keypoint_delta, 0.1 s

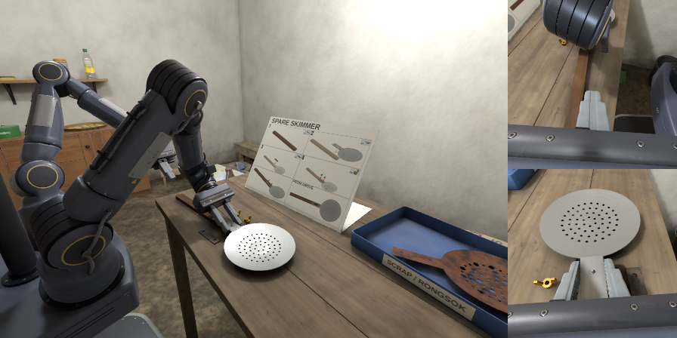R -72 375 563, 57 58 -58, -72 1 -69, 31. L -288 299 740, 59 57 -57, -69 0 -72, 0. Base. Camera 400, -1 35 94, 100 3 0

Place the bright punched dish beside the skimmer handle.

R500506501479499478523499520 L500500500 B500500500
